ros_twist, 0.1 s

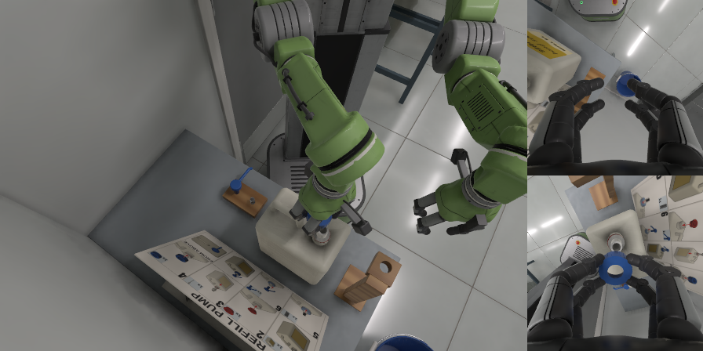R 484 -110 1052, -1 0 -100, 58 -81 0, 29, tips 19 -21 147, 18 23 146, -18 23 146, -18 -21 146. L 499 123 1030, 0 0 -100, 4 100 0, 32, tips 18 24 147, 18 -24 147, -18 -24 147, -18 24 147. Base. Camera 689 -198 1657, -43 -3 -90, 1 100 -4

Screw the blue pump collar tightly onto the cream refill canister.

right_twist: {linear: {x: 0.013, y: 0.006, z: -0.013}, angular: {x: 0.00, y: 0.00, z: 0.00}}
right_gripper: {position: 0.014}
right_thumb: {thumb_x: 0.000, thumb_y: 0.000, thumb_z: 0.000}
right_index: {index_x: 0.000, index_y: 0.000, index_z: 0.000}
right_middle: {middle_x: 0.000, middle_y: 0.000, middle_z: 0.000}
right_ring: {ring_x: 0.000, ring_y: 0.000, ring_z: 0.000}
left_twist: {linear: {x: 0.000, y: 0.000, z: 0.000}, angular: {x: 0.00, y: 0.00, z: 0.00}}
left_gripper: {position: 0.032}
left_thumb: {thumb_x: 0.000, thumb_y: 0.000, thumb_z: 0.000}
left_index: {index_x: 0.000, index_y: 0.000, index_z: 0.000}
left_middle: {middle_x: 0.000, middle_y: 0.000, middle_z: 0.000}
left_ring: {ring_x: 0.000, ring_y: 0.000, ring_z: 0.000}
cmd_vel: {linear: {x: 0.000, y: 0.000}, angular: {z: 0.00}}
